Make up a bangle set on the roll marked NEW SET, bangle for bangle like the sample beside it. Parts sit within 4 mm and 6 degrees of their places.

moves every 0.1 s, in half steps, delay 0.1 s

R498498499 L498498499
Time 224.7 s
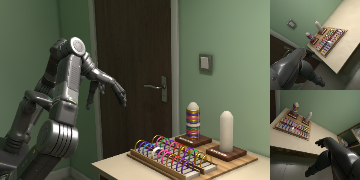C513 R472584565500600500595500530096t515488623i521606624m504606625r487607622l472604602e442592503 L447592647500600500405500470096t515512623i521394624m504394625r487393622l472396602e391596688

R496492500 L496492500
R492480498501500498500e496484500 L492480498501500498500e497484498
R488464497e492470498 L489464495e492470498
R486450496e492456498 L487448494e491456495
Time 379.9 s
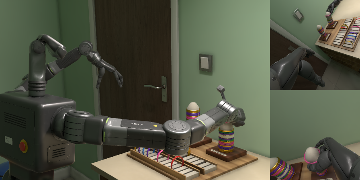C513 R599629651477555581596499528042t516508624i515585625m506545563r490542556l478542551e530610549 L464600717500600500401500489096t515512623i521394624m504394625r487393622l472396602e372589712

R496542500t499509500i501491500
R497528501t500503500i500497500r500500499
R497516501t501500500i500501500r500499500
R496504498t501499500i500501500
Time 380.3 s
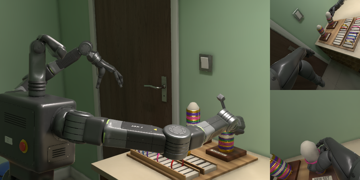C513 R599637651477554581596499528043t515507624i515585625m506545563r490543556l478542551e530614550 L464600717500600500401500489096t515512623i521394624m504394625r487393622l472396602e372589712

R496500498t501498500i500502500
Rt500497500i500502500
Rt500495500i500506500m500499502r500500501l500499501
Ri500505500m500499505r500498503
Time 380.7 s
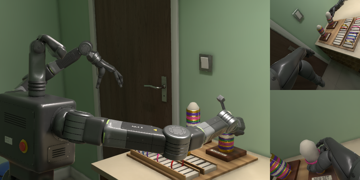C513 R598638651477554581596499528047t516504625i515588625m506545563r490542556l478542551e530615550 L464600717500600500401500489096t515512623i521394624m504394625r487393622l472396602e372589712

Rt499498500m500498507r500499506l501498505
R500492491498500499500m500499507r500499504l501499504
R506484472493500495500m500500506l501498504
R506476450486498492500r500500502l501499503
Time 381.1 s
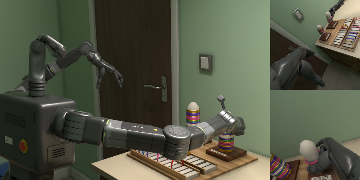C513 R599637650477555580596499528051t515501625i515592625m506543571r490540561l479539555e530614549 L464600718500600500401500489096t515512623i521394624m504394625r487393622l472396602e372589712

R502472435474496489500
R487476433467494486500m500500501r500500502
R467484435464492482500r500500502l500500501
R445496446463492484500r500500502l500500501
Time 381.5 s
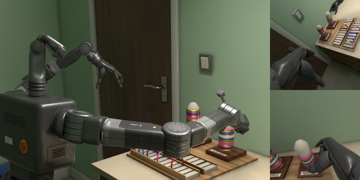C513 R599634637481570569595495531052t515501625i515593625m506543574r490540563l479538558e529609542 L464600717500600500401500489096t515512623i521394624m504394625r487393622l472396602e372589712

R431500457463494484500r500500502
R423502471463492484500l500501501
R418504482463492484500r500500501
R416502492465492485500
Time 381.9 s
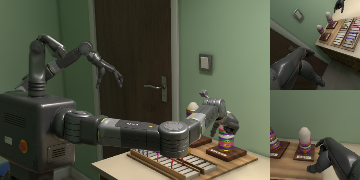C513 R586635628488587548593493537052t515501625i515593625m506543574r490540566l479539559e526604530 L464600717500600500401500489096t515512623i521394624m504394625r487393622l472396602e372589712

R412502501465492485500
R412500507463492484500e504484511
R412500512463492484500
R411498514463494484500
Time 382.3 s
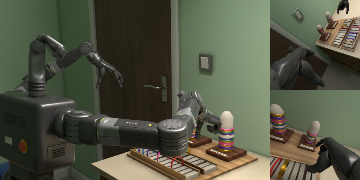C513 R569636626497597524590492543052t515501625i515593625m506543574r490540566l479539560e526602528 L464600717500600500401500489096t515512623i521394624m504394625r487393622l472396602e372589712

R413502515465494485500
R412502516463492484500
R410502516463492484500
R413502515463494484500
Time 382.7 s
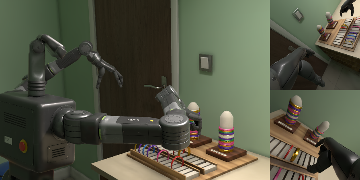C513 R552637628509600500587493549052t515501625i515593625m506543574r490540566l479539560e528600535 L464600717500600500401500489096t515512623i521394624m504394625r487393622l472396602e372589712

R411504514463494484500
R413508515463492484500e512482588
R413516515463492486500e507478595
R423530512464494487500e501478598
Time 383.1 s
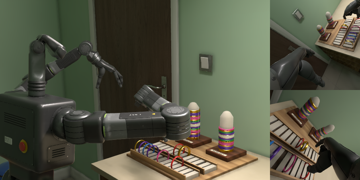C513 R535638630521595476583495555052t515501625i515593625m506543574r490540566l479539560e531598550 L464600718500600500401500489096t515512623i521394624m504394625r487393622l472396602e372589712

R434542511467494486500e493472595
R456550507472496488500e492476579
R479540504482496492500e490476552
R494530499e493486527
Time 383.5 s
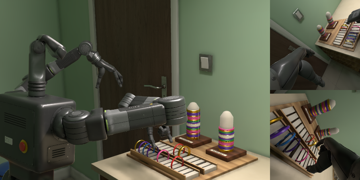C513 R524647631531585458581499558052t515501625i515593625m506543574r490540566l479539560e530592569 L464600718500600500401500489096t515512623i521394624m504394625r487393622l472396602e372589712

R498512499498500499500
hold
hold
hold
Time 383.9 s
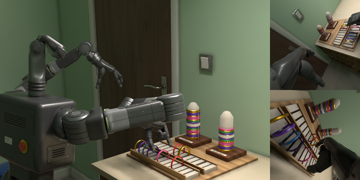C513 R524650631532584456581500559052t515501625i515593625m506543574r490540566l479539560e529590572 L464600718500600500401500489096t515512623i521394624m504394625r487393622l472396602e372589712

hold
hold
R499498497
R502498496
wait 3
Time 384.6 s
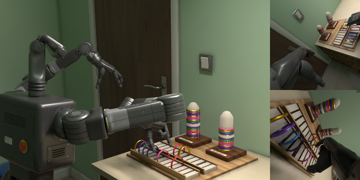C513 R524650631532584456581500559052t515501625i515593625m506543574r490540566l479539560e529591572 L464600718500600500401500489096t515512623i521394624m504394625r487393622l472396602e372589712

R498520499e499498506
R498542499t500502500i500496500e499498513
R499550497t500508500i500490500e498506514
R499538497t500511500i500488500
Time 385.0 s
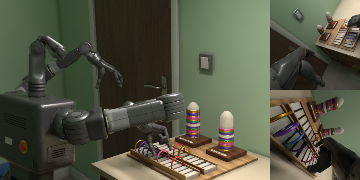C513 R524655631532584456581500559049t515502625i515590625m506543574r490540566l479539560e529590573 L464600718500600500401500489096t515512623i521394624m504394625r487393622l472396602e372590712

R499524497t500510500i500494500
R498512499t500499500i500499500
Rt503503500i501493500r500500499l500500499
Rt503509500i501488500m500500497r500500497l500500497
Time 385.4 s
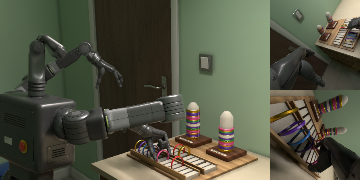C513 R524660631532584456581500559043t513506624i515586625m506543574r490540566l479539559e529592574 L464600718500600500401500489096t515512623i521394624m504394625r487393622l472396602e372589712

R499500497t502513500i501487500l501500497
Rm500500497r500500497
Rm500500497r500500497l501501498
R499490497t502513500m500500497l501500498
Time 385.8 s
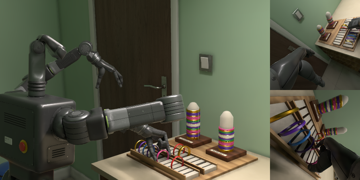C513 R524660631532584456581500559042t514507624i514584625m506543571r490540562l479539556e529592574 L464600718500600500401500489096t515512623i521394624m504394625r487393622l472396602e372589712

R499472497i501488499m500500497r500500497l500500498
R499448497506500502500m500500497l500500498
R502426496515504506500m500500497r500501497l500500498
R509414495523506512500
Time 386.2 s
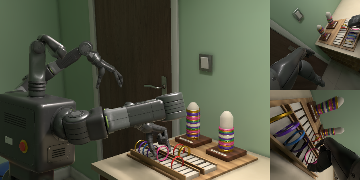C513 R524653631531585458581499558042t515507625i515584625m506543567r490540559l479540554e529590573 L464600718500600500401500489096t515512623i521394624m504394625r487393622l472396602e372589712

R520408498529508515500m500501497r500501498l500501498
R536412503532508516500
R553420508535508515500
R569430512535510515500t500513499m500501499r499501499l500501499
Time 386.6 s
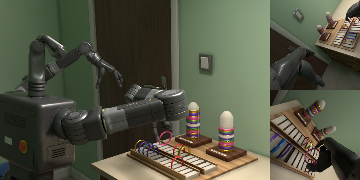C513 R529636632520595475584497554042t515507625i514584625m506544563r490541557l479541552e529585559 L464600718500600500401500489096t515512623i521394624m504394625r487393622l472396602e372589712

R577442514535510515500
R581452515532508516500
R584458517533508514500
R584462517535508515500
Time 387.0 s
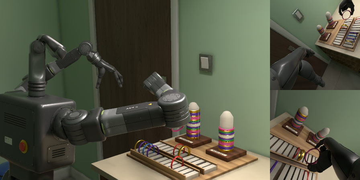C513 R545625636507600497588495547043t515507624i514584625m506545563r490542556l478542551e529586548 L464600718500600500401500489096t515512623i521394624m504394625r487393622l472396602e372589712

R584462517535508515500
R586464518535508515500
R586466518535510515500e501504498
R586470518535510515500
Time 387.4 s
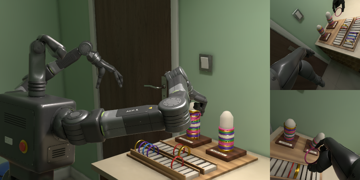C513 R562618641496598521591495541043t515507624i514584625m506545563r490542556l478542551e529588544 L464600717500600500401500489096t515512623i521394624m504394625r487393622l472396602e372589712

R587474520536508513500
R587482520535508515500
R589488521535510515500
R586496522533510514500
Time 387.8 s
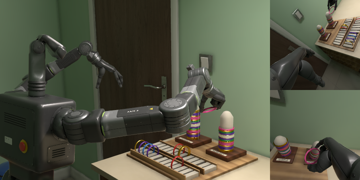C513 R580613646487589544594497534043t515507624i514584625m506545563r490542556l478542551e530590546 L464600717500600500401500489096t515512623i521394624m504394625r487393622l472396602e372589712

R576504520529508513500
R565506517526506509500
R546508514521506507500
R528506510513504506500
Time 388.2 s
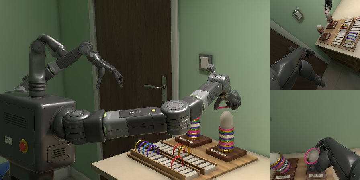C513 R596613651482577561596499529043t515507624i514584625m506545563r490542556l478542551e531594554 L464600718500600500401500489096t515512623i521394624m504394625r487393622l472396602e372589712

hold
hold
R496496500
hold
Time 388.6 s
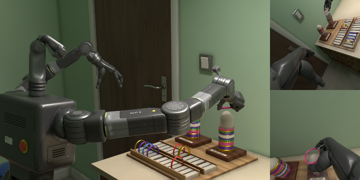C513 R598614652481574564596500528043t515507624i514584625m506545563r490542556l478542551e531595557 L464600717500600500401500489096t515512623i521394624m504394625r487393622l472396602e372589712

R498500499501500498500
R496512498502500496500
R497528497504500495500
R497534497
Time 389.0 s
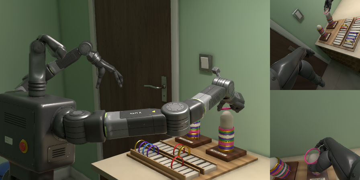C513 R598616652482574565596499528043t515507624i514584625m506545563r490542556l478542551e531596556 L464600718500600500401500489096t515512623i521394624m504394625r487393622l472396602e372589712

R499534497506498501500
R498526495515498505500
R500524489527500507500
R500520489534500508500t499513499i502487499r500501499
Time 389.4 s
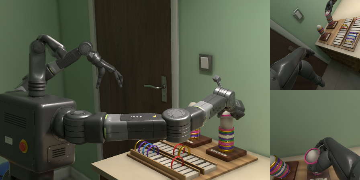C513 R599623651481568570596498528043t515507624i514584625m506545563r490542556l478542551e531601553 L464600718500600500401500489096t515512623i521394624m504394625r487393622l472396602e372589712

R499524493532500507500
R497532497520500504500
R496540498
R496538500502500501500
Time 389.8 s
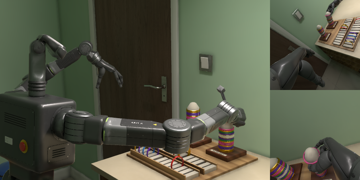C513 R599629650478554581596497528042t514508624i516583625m506545563r490543556l478542551e530608549 L464600717500600500401500489096t515512623i521394624m504394625r487393622l472396602e372589712

R496534500t501509500i500491499
R496522500t500503500i500497500
R497514501t500499500i500501500
Rt500499500i500501500
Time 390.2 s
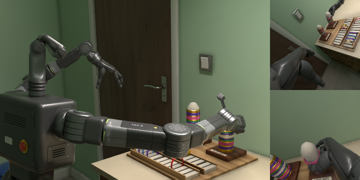C513 R599635650478554582596497528043t514507624i515584625m506545563r490543556l478542551e530612549 L464600717500600500401500489096t515512623i521394624m504394625r487393622l472396602e372589712

Rt500498500i500502500
Rt500498500i500502500
Rt500495500i500506500m500499502r500499501l500499501
Rt501496500i500506500m500499505r500499502
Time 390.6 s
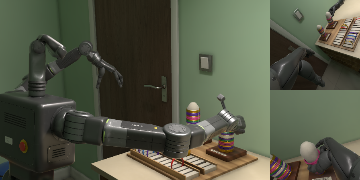C513 R599636650478554582596497528046t514505624i515587625m506545563r490543556l478542551e530612549 L464600717500600500401500489096t515512623i521394624m504394625r487393622l472396602e372589712

Rm500500506r500500505l500499504
Rm500500506r500499504
R496496500m500500506r500499507l501499506
Rm500499505
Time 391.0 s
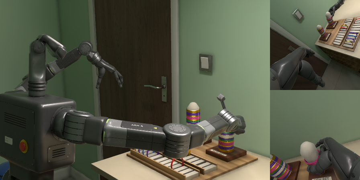C513 R599636650478554582596497528052t515501624i515592625m506544570r490541560l478540555e530612549 L464600717500600500401500489096t515512623i521394624m504394625r487393622l472396602e372589712

R496494500r500499504l501499504
Rr500500502
Rr500500501
hold
R498494488498500499500
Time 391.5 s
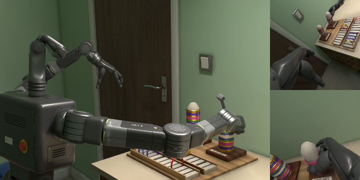C513 R599635651478554582596497528051t515501624i515592625m506543574r490540566l479539559e530612549 L464600717500600500401500489096t515512623i521394624m504394625r487393622l472396602e372589712

R505486469494500498500
R506476446487498494500
R500470426476496490500
R474476419469494486500
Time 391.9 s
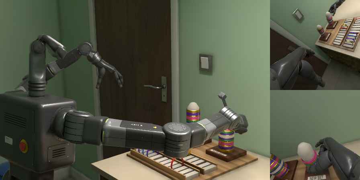C513 R600633643479559578596497529052t515501624i515592625m506543574r490540566l479539559e530610545 L464600717500600500401500489096t515512623i521394624m504394625r487393622l472396602e372589712

R440490426465494485500
R414502447464492482500
R396506474461492483500
R388506506461492483500e489478471
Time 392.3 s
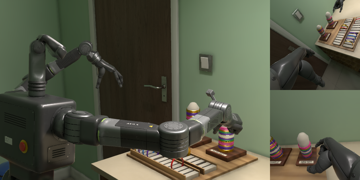C513 R588633629484578560594493534052t515501624i515592625m506543574r490540566l479539559e526604529 L464600717500600500401500489096t515512623i521394624m504394625r487393622l472396602e372589712

R387504529461492483500
R389502544461492483500
R390502552463492484500
R388500556463492484500
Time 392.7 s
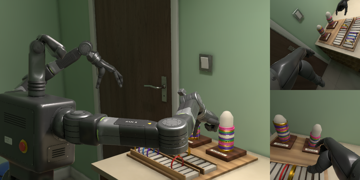C513 R566635633492593537591491540052t515501624i515592625m506543574r490540566l479539559e526601528 L464600718500600500401500489096t515512623i521394624m504394625r487393622l472396602e372589712

R391500555461494483500
R391500555461494483500e522476599
R391502555461492483500e517470612
R391502555461492483500
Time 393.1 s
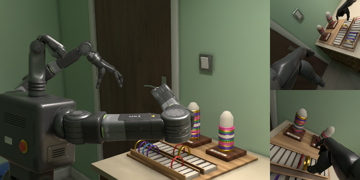C513 R545636643503599512588492546052t515501624i515592625m506543574r490540566l479539559e530598544 L464600717500600500401500489096t515512623i521394624m504394625r487393622l472396602e372589712

R392504553461494483500
R391504555463494484500
R391506555463492484500
R392510553463492484500e451452649
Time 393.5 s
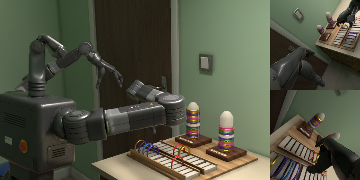C513 R524637653515598487585494552052t515501624i515592625m506543574r490540566l479539559e530592571 L464600718500600500401500489096t515512623i521394624m504394625r487393622l472396602e372589712

R395516550461494483500e430430646
R408528545466494483500e419432631
R428544534469494486500e423460608
R454550521476496490500e441484577
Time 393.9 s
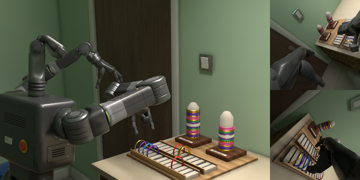C513 R504641662528589464582498557052t515501624i515592625m506543574r490540566l479539559e517581599 L463600718500600500401500489096t515512623i521394624m504394625r487393622l472396602e372589712

R479544508487498494500e467508545
R495528502494498498500e487512520
R500516496
hold
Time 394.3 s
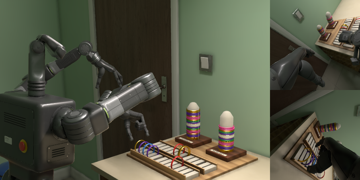C513 R500649664532584456581500559052t515501624i515592625m506543574r490540566l479539559e508580610 L464600718500600500401500489096t515512623i521394624m504394625r487393622l472396602e372589712

hold
hold
hold
hold
R502500496
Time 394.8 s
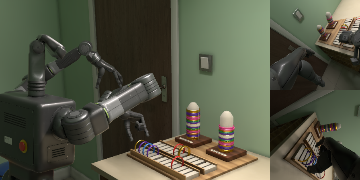C513 R500649664532584456581500559052t515501624i515592625m506543574r490540566l479539559e508580610 L464600718501600500401500489096t515512623i521394624m504394625r487393622l472396602e372589712

R504500495
hold
hold
hold
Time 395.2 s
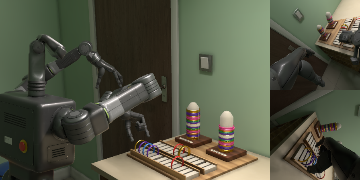C513 R501650664532584456581500559052t515501624i515592625m506543574r490540566l479539559e509580610 L464600718500600500401500489096t515512623i521394624m504394625r487393622l472396602e372589712

R499520497
R499542497t500504500i499496500
R499550497t500510500i499491500
R501540498t500503500i500498500
R499524497t501507500i501494500m500500499r500500499l500500499
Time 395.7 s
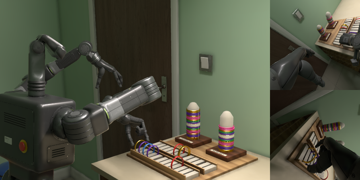C513 R501656664532584456581500559045t515505624i515588625m506543574r490540566l479539559e508584611 L464600718500600500401500489096t515512623i521394624m504394625r487393622l472396602e372589712

R499512497t501511500i501489500m500500497r500500497l500500497
Rt501514500i501486500l501500497
Rm500500497r500500497
Rm500500497r500500497l501501498
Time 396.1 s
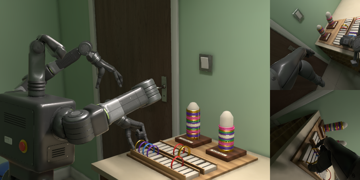C513 R501660664532584456581500559041t514508624i515586625m506544571r490540563l479539557e508586612 L464600718501600500401500489096t515512623i521394624m504394625r487393622l472396602e372589712

Rm500500497l501500498
Rm500500497r500500497l500500498
R500490496m500500497l500500498
R500470496m500500497r500501497l500500498
R502442496506502502500
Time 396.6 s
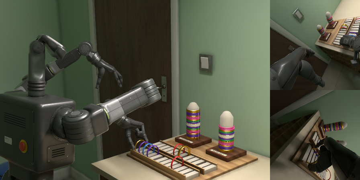C513 R500659664532584456581500559041t515508624i515586626m506544566r490540559l479539554e508586612 L464600718500600500401500489096t515512623i521394624m504394625r487393622l472396602e372589712

R502416494515504506500m500501497r500501498l500501498
R515404491524506510500
R536398487530508515500
R564408484534510517500r499501499l500501499
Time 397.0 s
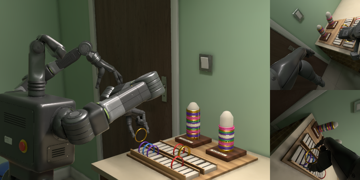C513 R502643663526590465583498556042t515508624i515586626m506545563r490541557l479540551e512578605 L463600718501600500401501489096t515512623i521394624m504394625r487393622l472396602e372589712

R587422481534510517500
R600440480532508516500
R609452480535508515500
R610460478535508515500
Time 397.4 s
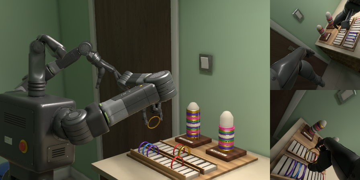C513 R520628661513598486586496550042t515508624i515586626m506545563r490542556l478541551e522574584 L464600718501600500401500489096t515512623i521394624m504394625r487393622l472396602e372589712

R610464478535508515500
R612464479535508515500
R611466481535510515500
R611468481535510515500
